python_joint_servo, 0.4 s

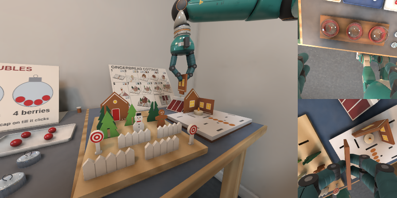R joints 108 104 -63 113 -73 100 -23, 429 -394 183, -3 -7 -100, -50 -86 7, 0, tips 0 -8 144, 12 8 146, -12 8 146. L joints 127 104 -57 120 -55 113 -35, 355 323 296, 0 0 -100, 0 -100 0, 126, tips 0 75 145, 12 -74 147, -12 -74 147. Torso joints 350. Base. Head -34 10. Camera 168 -52 168, 81 -55 -18, -56 -83 0
right.servo_j([1.889, 1.820, -1.107, 1.967, -1.281, 1.751, -0.405])
right.gripper.move(0.000)
right.move_thumb(0.000, -0.008, 0.144)
right.move_index(0.012, 0.008, 0.146)
right.move_middle(-0.012, 0.008, 0.146)
left.servo_j([2.221, 1.809, -0.992, 2.089, -0.956, 1.977, -0.612])
left.gripper.move(0.126)
left.move_thumb(0.000, 0.075, 0.145)
left.move_index(0.012, -0.074, 0.147)
left.move_middle(-0.012, -0.074, 0.147)
torso.move(0.350)
base.move(0.000, 0.000, 0.000)
head.move(-0.598, 0.177)

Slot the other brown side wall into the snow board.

right.servo_j([1.837, 1.939, -1.112, 2.018, -1.288, 1.689, -0.766])
right.move_thumb(0.000, 0.017, 0.129)
right.move_index(0.012, -0.013, 0.135)
right.move_middle(-0.012, -0.012, 0.136)
head.move(-0.600, 0.179)
